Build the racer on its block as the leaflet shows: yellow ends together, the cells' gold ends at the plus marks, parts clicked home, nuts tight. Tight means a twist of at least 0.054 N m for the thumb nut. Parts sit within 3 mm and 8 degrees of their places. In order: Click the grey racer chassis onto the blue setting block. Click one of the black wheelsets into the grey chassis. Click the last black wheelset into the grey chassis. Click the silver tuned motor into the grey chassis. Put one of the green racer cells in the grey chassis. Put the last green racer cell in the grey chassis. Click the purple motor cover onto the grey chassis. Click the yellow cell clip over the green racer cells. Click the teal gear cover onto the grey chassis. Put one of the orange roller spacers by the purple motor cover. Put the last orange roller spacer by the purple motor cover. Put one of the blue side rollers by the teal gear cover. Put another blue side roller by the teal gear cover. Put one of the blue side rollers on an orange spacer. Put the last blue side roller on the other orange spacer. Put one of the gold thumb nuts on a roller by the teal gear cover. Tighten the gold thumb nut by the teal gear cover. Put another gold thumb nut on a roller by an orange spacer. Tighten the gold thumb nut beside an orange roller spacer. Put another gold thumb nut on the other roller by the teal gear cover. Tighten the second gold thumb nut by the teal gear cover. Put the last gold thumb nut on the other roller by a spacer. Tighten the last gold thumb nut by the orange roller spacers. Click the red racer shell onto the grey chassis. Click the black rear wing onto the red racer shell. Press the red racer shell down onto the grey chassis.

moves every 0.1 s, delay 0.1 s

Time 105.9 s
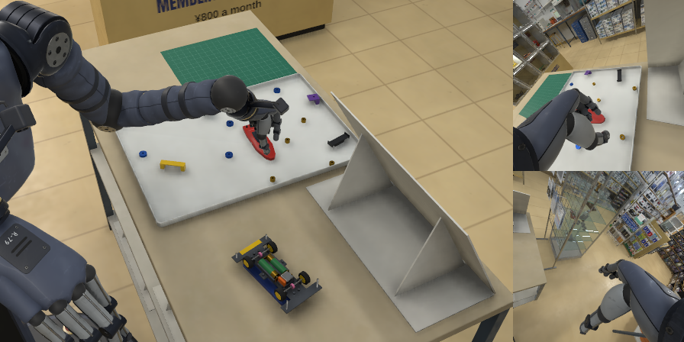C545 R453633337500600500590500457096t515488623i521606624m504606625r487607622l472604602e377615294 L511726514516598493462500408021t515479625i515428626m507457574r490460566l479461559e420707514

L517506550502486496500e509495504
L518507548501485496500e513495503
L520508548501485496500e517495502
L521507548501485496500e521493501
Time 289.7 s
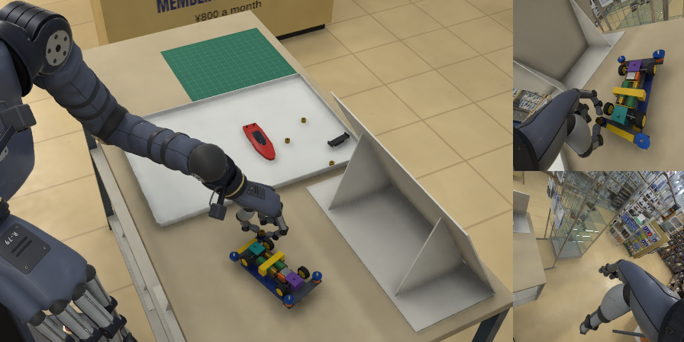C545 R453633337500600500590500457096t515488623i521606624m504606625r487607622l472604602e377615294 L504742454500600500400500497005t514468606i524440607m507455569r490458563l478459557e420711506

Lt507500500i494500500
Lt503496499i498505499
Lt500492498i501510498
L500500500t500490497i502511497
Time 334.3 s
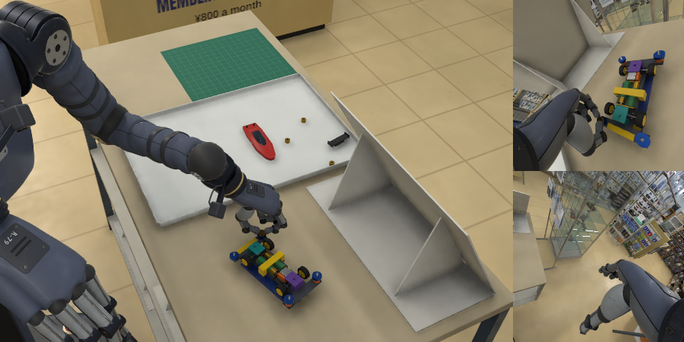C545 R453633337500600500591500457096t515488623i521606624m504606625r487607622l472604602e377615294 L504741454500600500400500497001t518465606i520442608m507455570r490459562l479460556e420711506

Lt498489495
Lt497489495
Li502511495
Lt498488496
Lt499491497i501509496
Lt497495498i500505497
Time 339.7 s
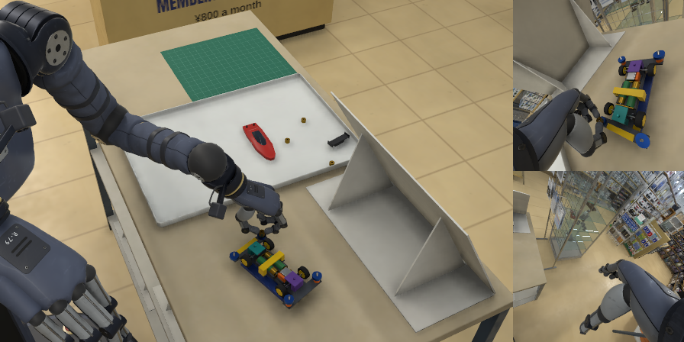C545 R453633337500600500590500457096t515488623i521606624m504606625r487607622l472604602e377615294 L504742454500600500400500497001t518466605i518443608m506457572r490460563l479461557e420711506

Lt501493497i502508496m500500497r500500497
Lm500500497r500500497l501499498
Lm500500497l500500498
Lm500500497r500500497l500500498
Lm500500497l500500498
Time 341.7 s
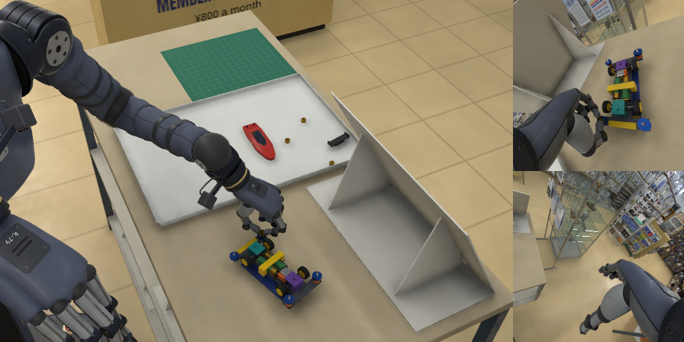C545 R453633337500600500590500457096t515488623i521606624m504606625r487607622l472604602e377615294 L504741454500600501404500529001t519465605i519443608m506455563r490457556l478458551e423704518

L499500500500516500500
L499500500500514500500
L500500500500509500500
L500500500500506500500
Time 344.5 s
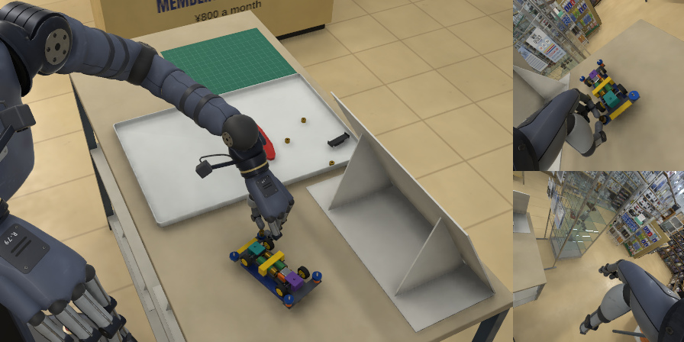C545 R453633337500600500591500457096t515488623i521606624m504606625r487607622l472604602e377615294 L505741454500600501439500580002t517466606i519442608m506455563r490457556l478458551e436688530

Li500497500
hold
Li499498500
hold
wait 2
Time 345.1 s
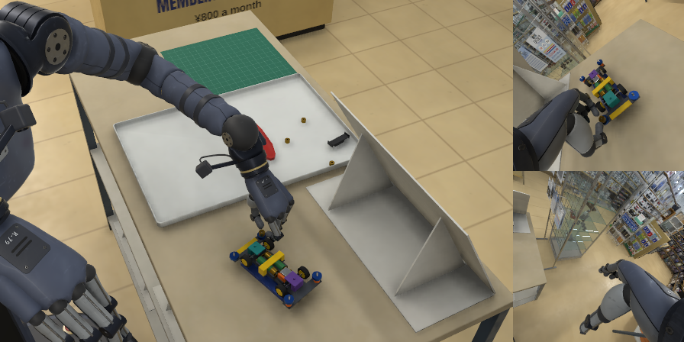C545 R453633337500600500590500457096t515488623i521606624m504606625r487607622l472604602e377615294 L505741454500600500440500580005t517467606i518438608m506455563r490457556l478458551e436688530

Li501501500
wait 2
L499500499500497500500
L499500499500489500500
L498500499500482500500
L498500499500479500500
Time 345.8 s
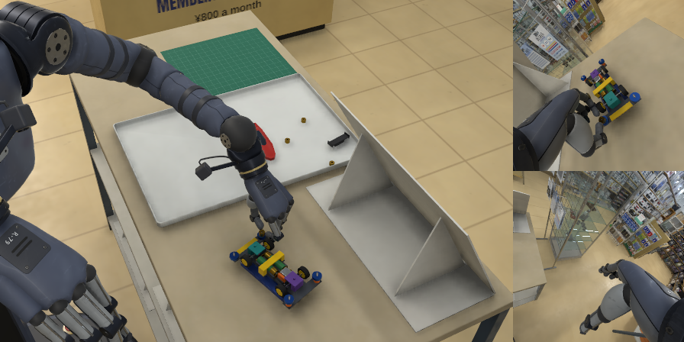C545 R453633337500600500590500457096t515488623i521606624m504606625r487607622l472604602e377615294 L505741454500600500431500573005t517467606i519439608m506455563r490457556l478458551e433691529

L498500499500479500500i499499500m500501505r500501502l500501501
L499499499500478500500t500501500m500501506r500502506l501503503
L499500499501477500500m500500506l500501503
L500500499501477500500m500500504r500501504l500501502
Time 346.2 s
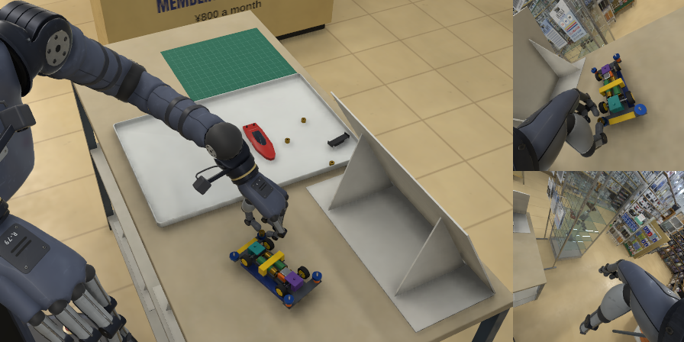C545 R453633337500600500590500457096t515488623i521606624m504606625r487607622l472604602e377615294 L504741454500600500412500547005t517468606i518438608m506457567r490459559l478460553e427700522

L500500498501477500500m500500504r500501503l500500503
L499500499501475500500m500500502r500501503l500500503
L499500499500473499500m500500502r500500502
L499500499500472499500m500500502r500500502l501500502
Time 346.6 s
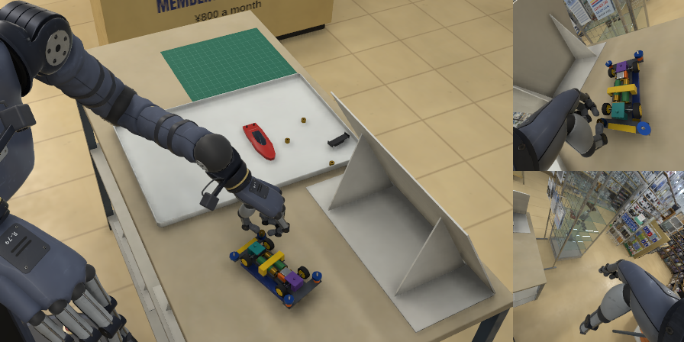C545 R453633337500600500590500457096t515488623i521606624m504606625r487607622l472604602e377615294 L504741453500600500401500512006t517468606i518438608m506457571r490460564l478460556e423708510

L499500498501479500500r500500502
Lm500500502
Ll500500501
L500500501500500500500
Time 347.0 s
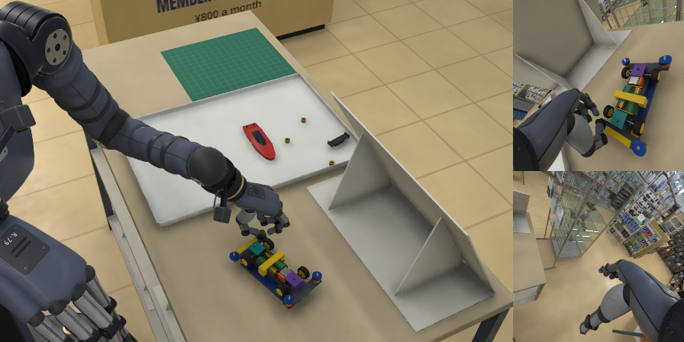C545 R453633336500600500590500457096t515488623i521606624m504606625r487607622l472604602e377615294 L504741453500600500401500487006t517468606i518438608m506457573r490460566l479460558e422712503

Ll500501501
hold
L500500500
Ll500500501
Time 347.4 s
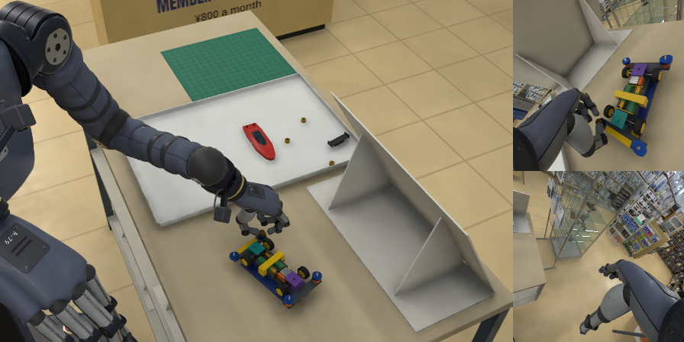C545 R453633337500600500590500457096t515488623i521606624m504606625r487607622l472604602e377615294 L504741453500600500401500487006t517468606i518438608m506457574r490460566l478461559e422712503

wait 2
Lt500495500i500506499
hold
Lt500498501i501505500
Lt500502500i500505500
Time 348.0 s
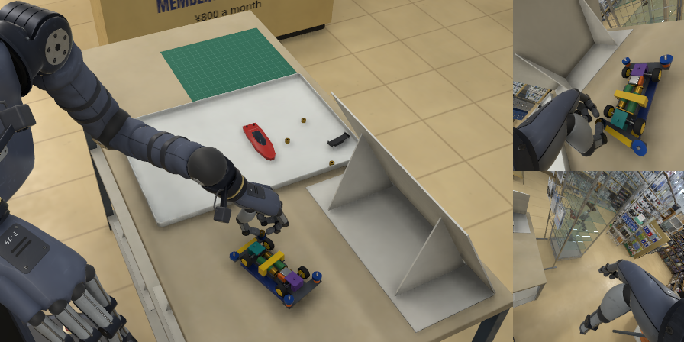C545 R453633337500600500590500457096t515488623i521606624m504606625r487607622l472604602e377615294 L504741453500600500401500487002t517466607i518442608m506457574r490460566l478461560e421712504

Lt500500499i500501499
Lt501496497i501504497m500500498r500500498l501500498
Lt501493496i501505496m500500497r500500497
Lt501492496i501506496m500500497l501500497
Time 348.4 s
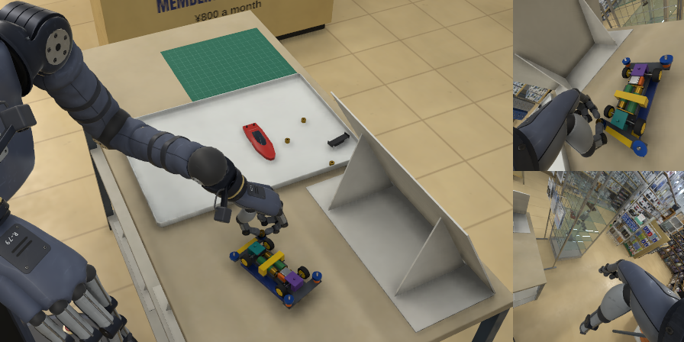C545 R453633337500600500590500457096t515488623i521606624m504606625r487607622l472604602e377615294 L504741453500600500401500487002t517467606i519443608m506457573r490460565l479461559e422712504

Lt501492496i501508496m500500497r500500497
Lm500500497r500500497l501500498
Lm500500497l501500498
Lm500500497r500500497l500500498
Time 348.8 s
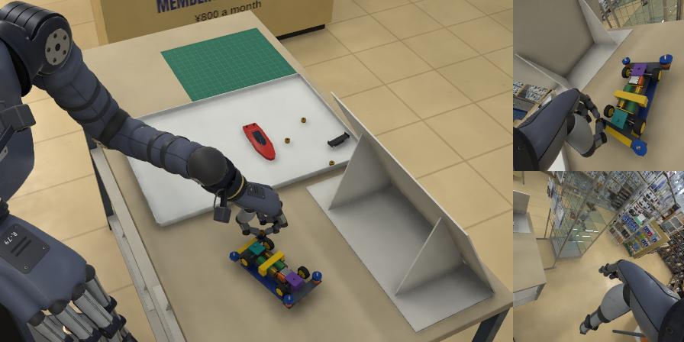C545 R453633337500600500590500457096t515488623i521606624m504606625r487607622l472604602e377615294 L504741453500600500401500488002t517467607i518443608m506457569r490460561l479461556e422712504

hold
Lm500500497r500499497l500500498
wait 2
Lm500499498r499499498l500499499
hold
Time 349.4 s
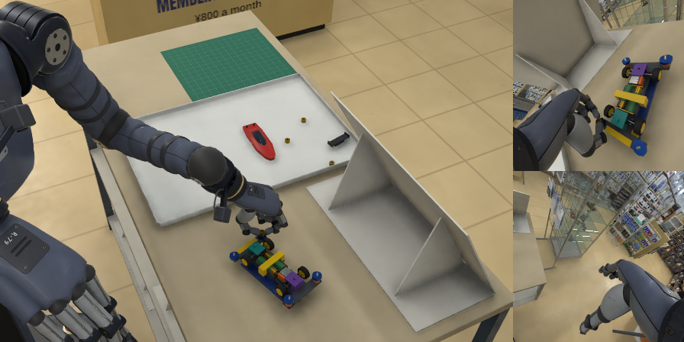C545 R453633337500600500590500457096t515488623i521606624m504606625r487607622l472604602e377615294 L504741453500600500401500488002t517467607i518443608m506456563r490459556l478460552e422712504

hold
Lm500499499r500498499l500499499
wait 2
L500500500500501500500
L500500500500505500500
L500500500500509500500
L500500500500510500500
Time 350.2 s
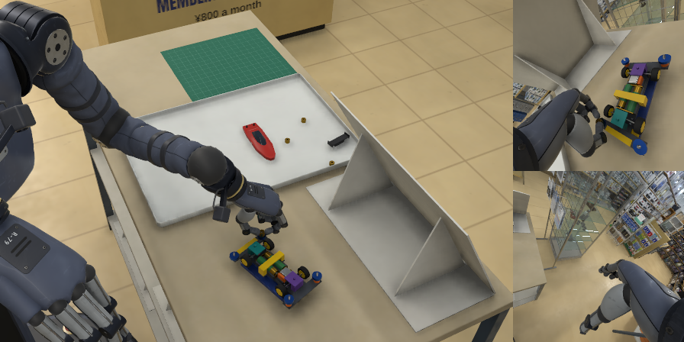C545 R453633337500600500590500457096t515488623i521606624m504606625r487607622l472604602e377615294 L504741453500600500400500493002t518467607i518443608m506455563r490457556l478459551e422711506

L500500500500511500500
L500500500500511500500
L500500499500511500500
L500500499500511500500
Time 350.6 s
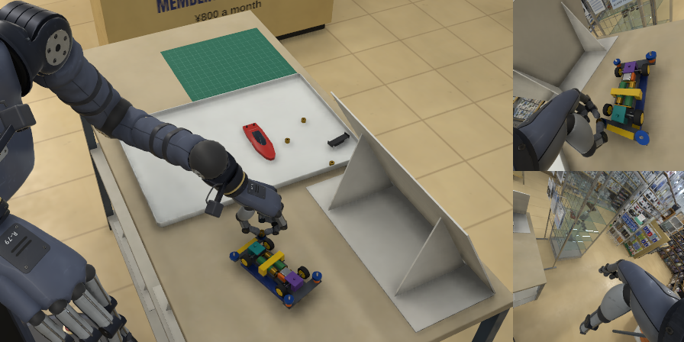C545 R453633337500600500590500457096t515488623i521606624m504606625r487607622l472604602e377615294 L504741453500600500400500507002t519466607i518443608m506455563r490457556l478459551e422708510

L500500500500511500500
L500500500500510500500t499494497i501505497
L500500500500510500500t498497498i501503498
L500500500500511500500m500500501r500500501
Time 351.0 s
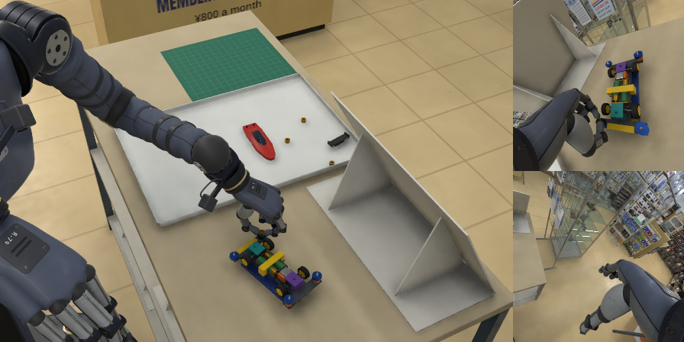C545 R453633337500600500590500457096t515488623i521606624m504606625r487607622l472604602e377615294 L504741453500600501403500524002t519466606i519444608m506455563r490457556l478459551e424705516

L500500501500511501500m500501502l501500501
L500500501500511501500t498496498i500504498r500501501
L500500501500511500500
L500500500499511500500t498495497i501506497m500499499r500500499
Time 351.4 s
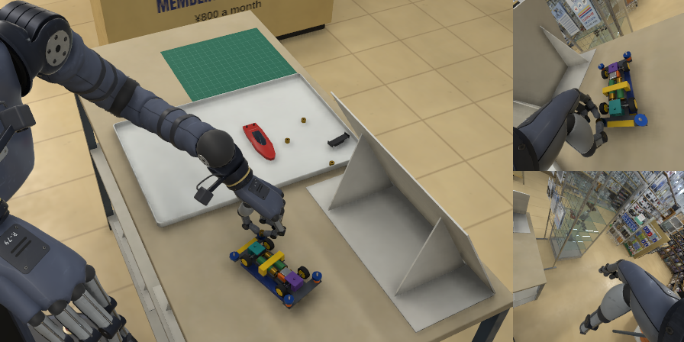C545 R453633337500600500590500457096t515488623i521606624m504606625r487607622l472604602e377615294 L504741453500600501408499540002t519466606i518443608m506456564r490458557l479459552e427700521

L500500500499511500500t498494497l500500499
L500500500500511500500t499493497i502507496
L500500500500498500500t498495497i501506496m500500499l500499499
hold
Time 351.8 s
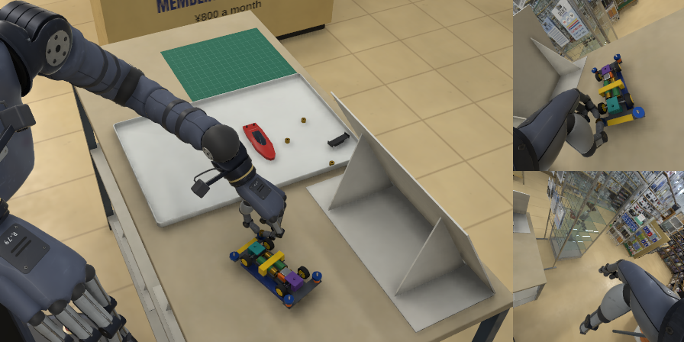C545 R453633337500600500590500457096t515488623i521606624m504606625r487607622l472604602e377615294 L504741453500600501415500553002t519466606i519443608m506455563r490457556l478459551e429697524

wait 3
Lt499496498i501505497
Lt499499499i500501499
Lt500501500i500499500
Lt500503500i500497500
Lt500504501i499497500
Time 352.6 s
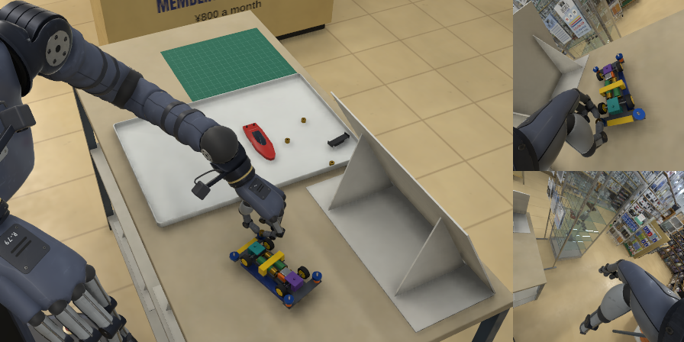C545 R453633337500600500590500457096t515488623i521606624m504606625r487607622l472604602e377615294 L504741453500600500412500548003t518467606i518443608m506455563r490457556l478458551e428699523

Lt500501500i500496500m500501503r500501502l500501502
Li500497500m500501506r500501504l500501503
Lt499499500m500500507r500503505l501502506
Lm500500506r500501506l500501504
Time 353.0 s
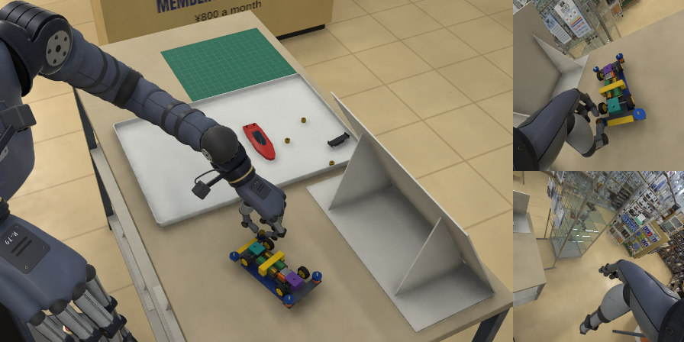C545 R453633337500600500590500457096t515488623i521606624m504606625r487607622l472604602e377615294 L504741453500600500412500548006t518468606i518438608m506456567r490458559l478459553e428699523

Lm500500505l500500503
Lm500501504r500499503l500500502
Lr500500502
L500500500500499500500
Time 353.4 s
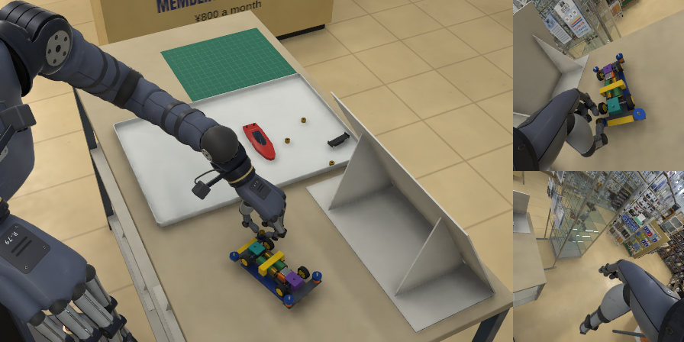C545 R453633337500600500590500457096t515488623i521606624m504606625r487607622l472604602e377615294 L504741453500600500412500548006t517469607i518438608m506457573r490459564l478460558e428699523

L500500501500494500500
L500500501500489500500r500500501l501501501
L499501501500483500500
L499502501500478500500
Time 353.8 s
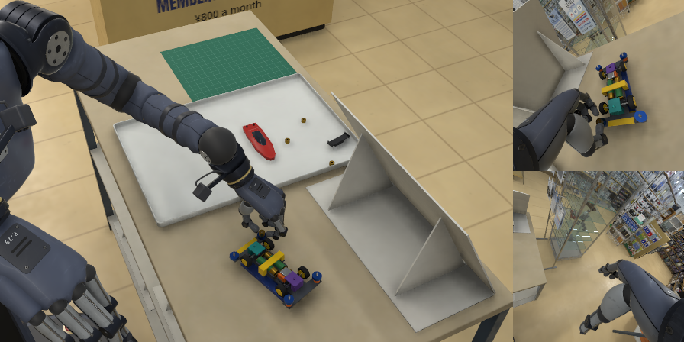C545 R453633337500600500590500457096t515488623i521606624m504606625r487607622l472604602e377615294 L504741453500600500407500537006t517468607i518438608m506457574r490460565l479461559e425702519

L499502501500476500500l500500501
L500501501501477500500
L500501501501482500500
L500501501500488500500t500495500i500505500
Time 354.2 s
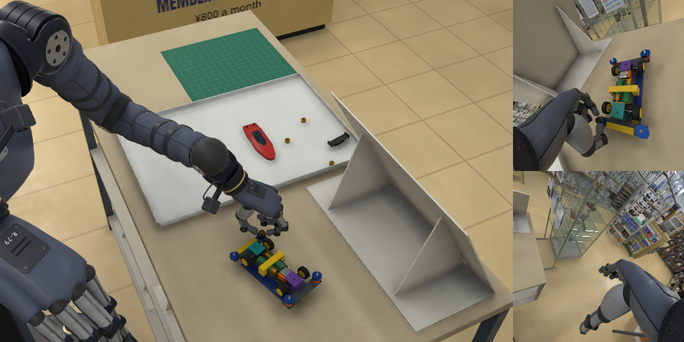C545 R453633337500600500590500457096t515488623i521606624m504606625r487607622l472604602e377615294 L504742454500600500400500504006t517468607i518438608m506457574r490459566l479461560e421709509

L500501501500494500500
Li500505500
Lt500502499i500501499
Lt501496496i501506496m500500499r500500499l500500499
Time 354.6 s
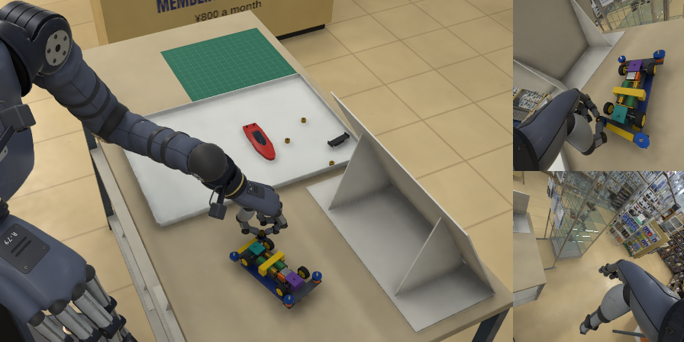C545 R453633337500600500590500457096t515488623i521606624m504606625r487607622l472604602e377615294 L504742454500600500400500496002t517466607i518441608m506457574r490459566l479461560e421710507

Lt501490493i502511493m500500497r500500497l500500497
Lt502485492i503514492l501500497
Lm500500497r500500497
L500500500500501500500i503514492m500500497r500500497l501499498
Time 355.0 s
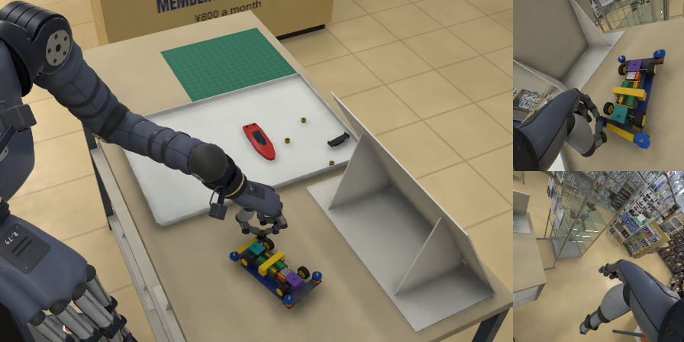C545 R453633337500600500590500457096t515488623i521606624m504606625r487607622l472604602e377615294 L504742454500600500400500496001t518465606i518443607m507457571r490460563l479461557e421710507

L500500500500505500500t502485492m500500497l501500498
L500500499500511500500m500500497r500500497l500500498
L500500499500517500500m500500497r500500497l500500498
L500500499500519500500
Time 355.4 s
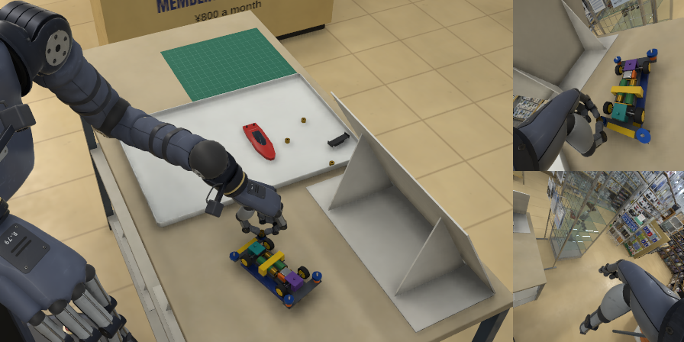C545 R453633337500600500591500457096t515488623i521606624m504606625r487607622l472604602e377615294 L504742454500600500401500512000t519465606i518443608m507457567r491460559l479460554e422708512

L500500499500517500500m500500497r499499497l500499498
L500500499500513500500
L500500499500507500500
Lt499486492m500499499r500499499l500499499
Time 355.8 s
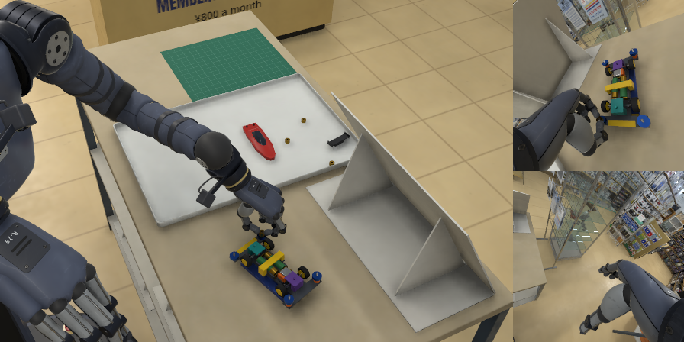C545 R453633337500600500590500457096t515488623i521606624m504606625r487607622l472604602e377615294 L504742454500600500405500530000t520465606i518443608m507457564r490459557l478459552e424703518

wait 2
Lt499490495i502511494
Lt500497499i501503499
Lt500501500i500499500
Lt500503500i500497500
Lt500504500i499496499
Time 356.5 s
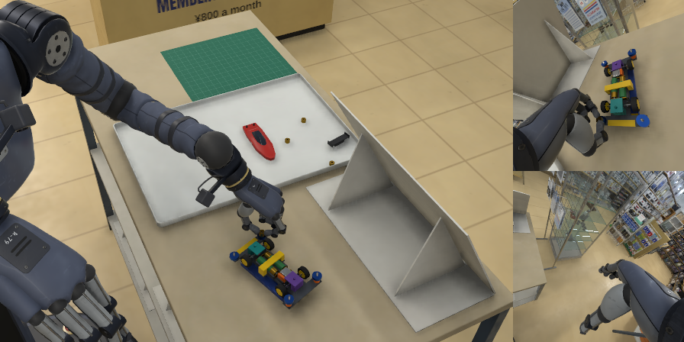C545 R453633337500600500590500457096t515488623i521606624m504606625r487607622l472604602e377615294 L504742454500600500405500530002t520466606i518442608m507456563r490458556l478458552e424703518

hold
Lt500501500i500497500m500501502r500501502l500501501
L500500500t499500500m500501506r500500504l501502503
Lt498500500i500499500r500501503l501503504
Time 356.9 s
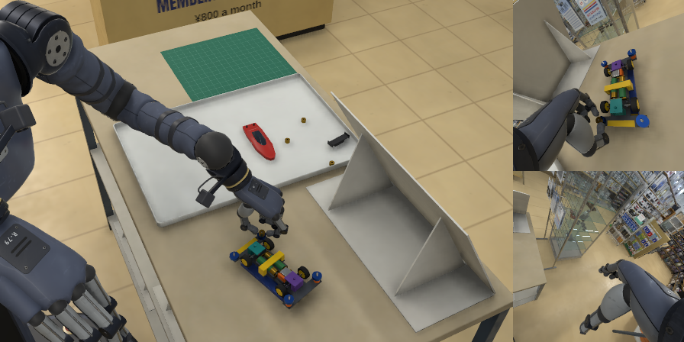C545 R453633337500600500590500457096t515488623i521606624m504606625r487607622l472604602e377615294 L504742454500600500405500530007t520469606i518437608m507457566r490459558l478460553e424703518

Lm500500506r500501506l501501505
Lm500500505
Lt499500500m500500505r500500504l500500503
Lr500500502
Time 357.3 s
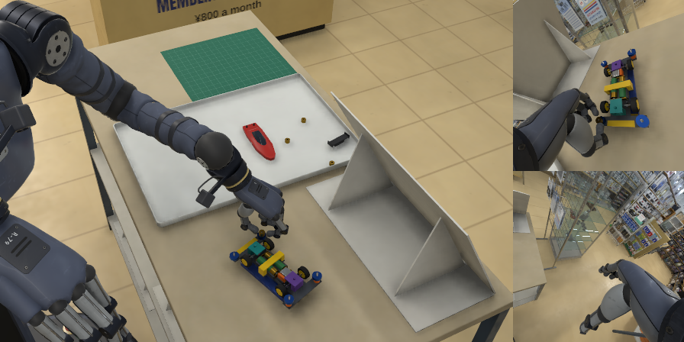C545 R453633337500600500590500457096t515488623i521606624m504606625r487607622l472604602e377615294 L504742454500600500405500530007t518469606i518437608m507457573r490460564l479461558e424703518

L500500500500499500500r500500502l500500502
L500500500500494500500
L500500500500488500500
L499500500500480500500
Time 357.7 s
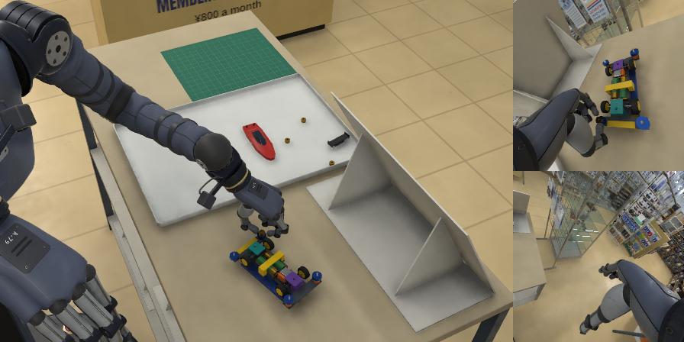C545 R453633337500600500590500457096t515488623i521606624m504606625r487607622l472604602e377615294 L504742454500600500402500522007t518469606i518437608m507457574r490460566l479461560e423706515

L499499500500474500500
L499499500500470500500
L499500500501469500500
L499501500501469500500
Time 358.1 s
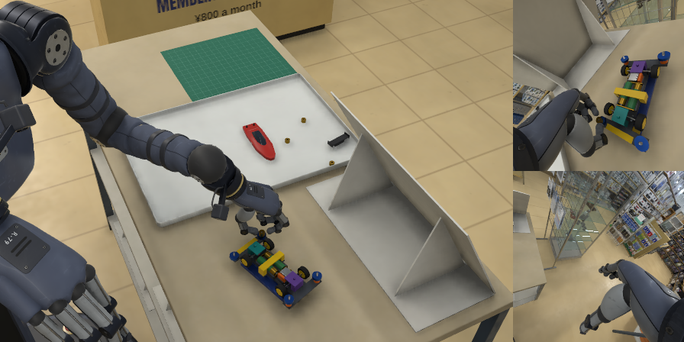C545 R453633337500600500590500457096t515488623i521606624m504606625r487607622l472604602e377615294 L503742454500600499401500485007t518469606i518437608m507457574r490460566l479461560e420711505

L500500500501472500500e503509467
L500500499501478500500
L499500500500485500500t500495500i500505500
L499500500500492500500
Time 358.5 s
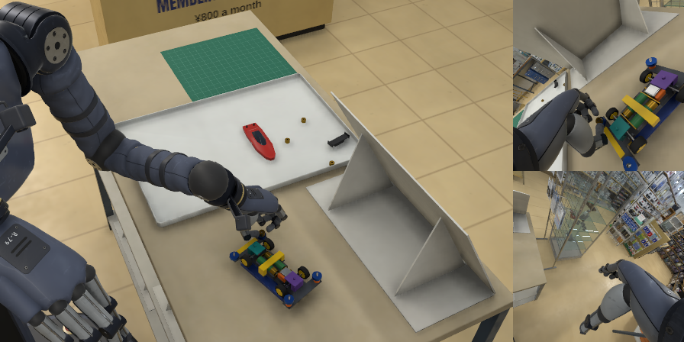C545 R453633337500600500590500457096t515488623i521606624m504606625r487607622l472604602e377614294 L503742454500600499414500449005t517468606i518438608m507457574r490460566l479461560e420716489

Li501505500
Lt500502500i501505500
Lt500500498i500503498
Lt501493495i501508495m500500497r500500497l500500498
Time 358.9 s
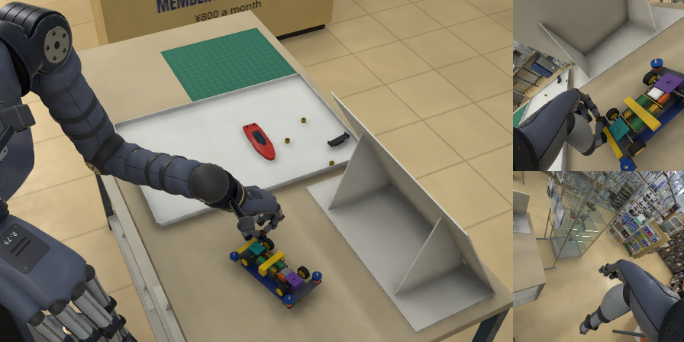C545 R453633337500600500590500457096t515488623i521606624m504606625r487607622l472604602e377614294 L503742454500600500416500446002t517467606i519443608m507457574r490460566l479461560e420716488

L500501500t502486493i503511492l501500497
Lt502486493i503512492m500500497r500500497
Lt502485493i501514492m500500497r500500497l501499497
Lm500500497r500500497
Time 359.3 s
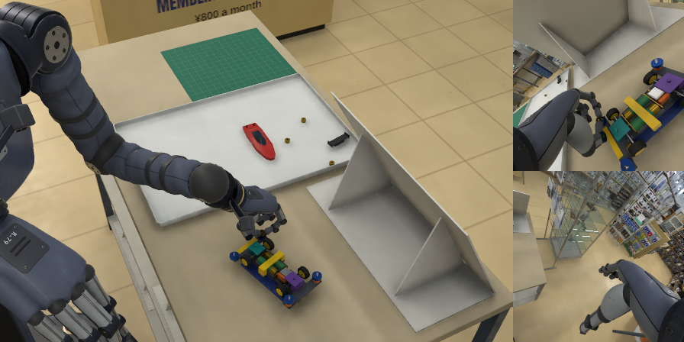C545 R453633337500600500590500457096t515488623i521606624m504606625r487607622l472604602e377614294 L503742454500600500415500447000t517465606i521443607m507457571r490460563l479461557e420716488

L500500501500501500500m500500497r500500497l500500498
L499501501500505500500m500500497r500500497l500500498
L500501501500510500500
L500501501500517501500m500500497r500499497l500499498
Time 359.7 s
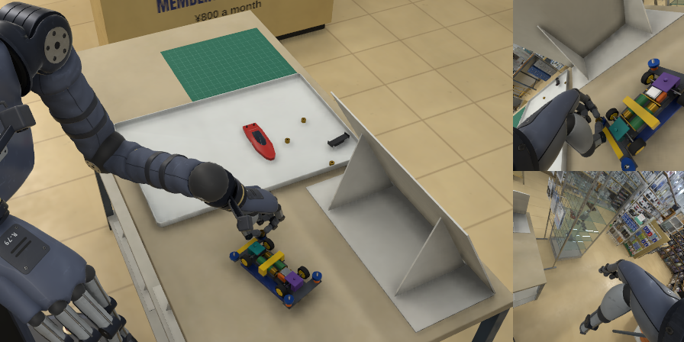C545 R453633337500600500590500457096t515488623i521606624m504606625r487607622l472604602e377614294 L503742454500600500412500453001t517465606i518443608m507457567r490460559l479460554e420716491

L500501501500522500500
L500501501500525500500
L501501500500527500500m500499498r499499499l500499499e503487535
L501501500500526500500
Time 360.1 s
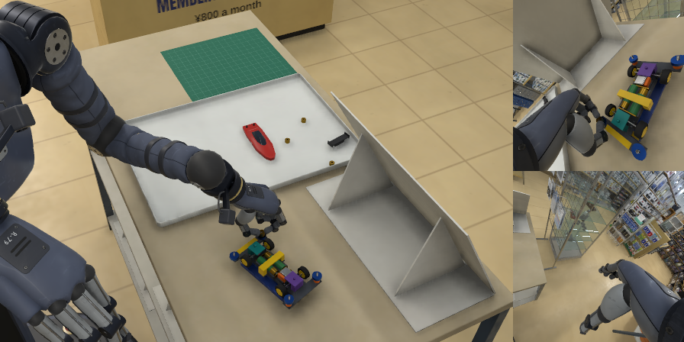C545 R453633337500600500591500457096t515488623i521606624m504606625r487607622l472604602e377615294 L504742454500600500401500487001t520466606i518443608m507456564r490459557l478459552e420712503

L500501499500524500500
L500501499500519500500m500499499r500498499l500499499
L500501500500513500500
L500501500
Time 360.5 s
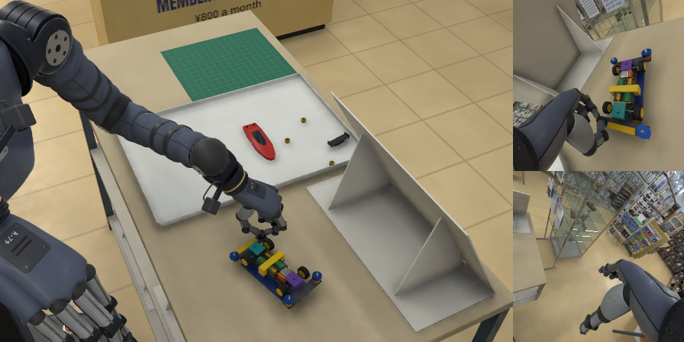C545 R453633337500600500590500457096t515488623i521606624m504606625r487607622l472604602e377615294 L504742454500600500401500514001t521465606i518443608m507455563r490457556l478458551e422708512

L500501499500502500500
hold
Lt497486492i503515490
Lt498490494i503511493
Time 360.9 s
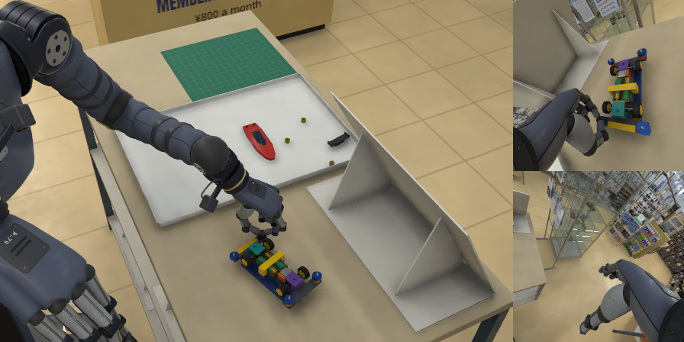C545 R453633337500600500590500457096t515488623i521606624m504606625r487607622l472604602e377615294 L504742454500600500401500517001t521465606i518443608m507455563r490457556l478458551e422706514

Lt499497498i500503498
Lt500501500i498499500
L500501500t501503500i496497500
Lt501504500i499496500
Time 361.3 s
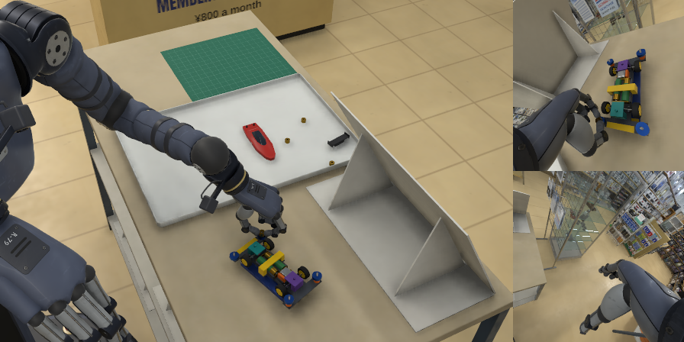C545 R453633336500600500590500457096t515488623i521606624m504606625r487607622l472604602e377615294 L504742454500600500401500517003t521466606i519441608m507455563r490457556l478458551e422707514

Li499497500
Lt499501500i499497500m500501502r500501502l500501501
Lt498500501m500501506r500502504l500501502
Lt497500501m500502507r500503505l501502505
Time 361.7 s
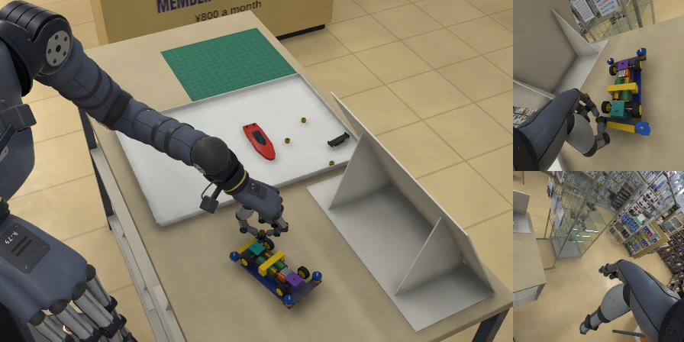C545 R453633337500600500590500457096t515488623i521606624m504606625r487607622l472604602e377615294 L504742454500600500401500517007t520469606i518438608m507456565r490458558l478458552e422707514

Lm500501507r500501506l501501503
Lm499500506l501502505
Lr500499503
Lm500500502r500500502l500501504
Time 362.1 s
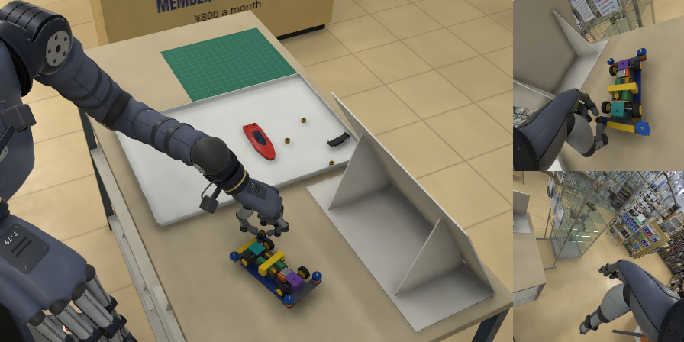C545 R453633337500600500590500457096t515488623i521606624m504606625r487607622l472604602e377614294 L504742454500600500401500517007t518469607i518437608m506457573r490459564l479461557e422707514

L500500500500498500500m500500501r500500502l500500502
L500500500500492500500
L500500500500487500500r500501501
L500500500500502500500
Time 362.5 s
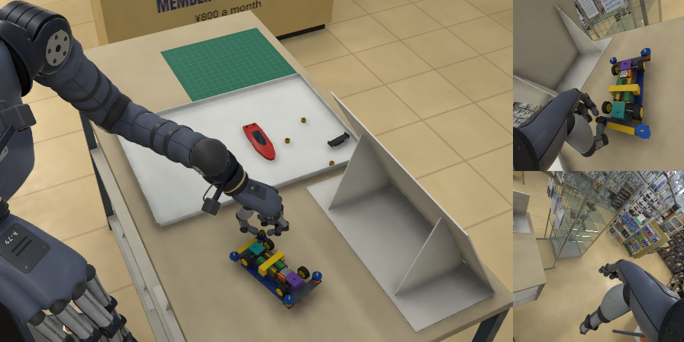C545 R453633337500600500590500457096t515488623i521606624m504606625r487607622l472604602e377615294 L504742454500600500400500507007t518469607i518437608m506457574r490459566l478461559e421709510

hold
hold
hold
hold
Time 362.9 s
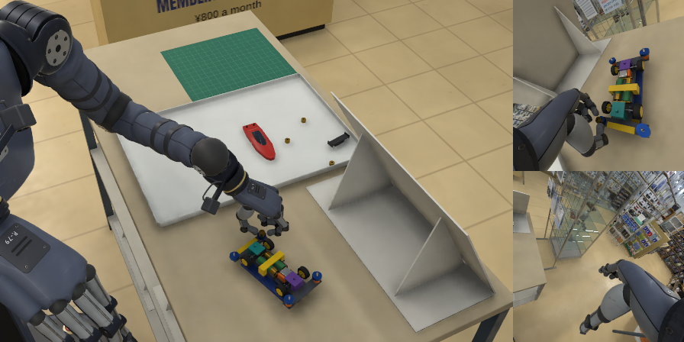C545 R453633337500600500590500457096t515488623i521606624m504606625r487607622l472604602e377615294 L504742454500600500401500514007t518469607i518437608m506457574r490460566l478461559e422707512

L500490500
L500480503t499503499i500497499
L504478518500503500500
L507482534500506500500
